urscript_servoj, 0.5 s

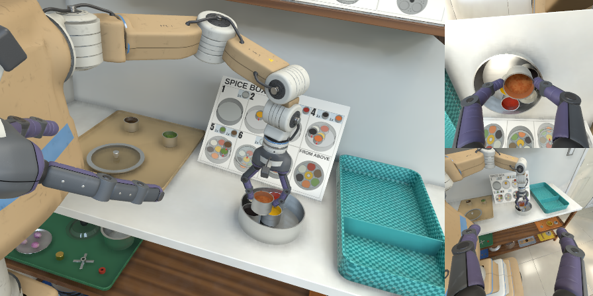R joints 88 38 -37 142 -69 8 -137, 279 -28 457, 18 86 -47, 96 -25 -8, 126, tips 0 -74 146, 0 74 147. L joints 93 54 -110 77 -73 6 115, 409 461 106, 0 0 -100, -100 -2 0, 47, tips 0 32 146, 0 -32 146. Torso joints 593. Base. Camera 473 -287 659, -21 84 -50, 94 31 12
servoj([1.5352, 0.6652, -0.6403, 2.4841, -1.1976, 0.1407, -2.3898]) # right
rq_move(0) # right
set_thumb([0.000, -0.074, 0.146]) # right
set_index([0.000, 0.074, 0.147]) # right
servoj([1.6285, 0.9405, -1.9161, 1.3446, -1.2800, 0.0991, 1.9989]) # left
rq_move(160) # left
set_thumb([0.000, 0.032, 0.146]) # left
set_index([0.000, -0.032, 0.146]) # left
set_torso([0.593])
set_base([0.000, 0.000, 0.0000])

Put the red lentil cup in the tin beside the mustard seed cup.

servoj([1.5370, 0.6651, -0.6392, 2.4841, -1.1972, 0.1423, -2.3884]) # right
servoj([1.6232, 0.8241, -1.9402, 1.2140, -1.2581, 0.1430, 2.0060]) # left
rq_move(189) # left
set_thumb([0.000, 0.022, 0.144]) # left
set_index([0.000, -0.018, 0.144]) # left
set_base([0.000, 0.000, -0.0001])
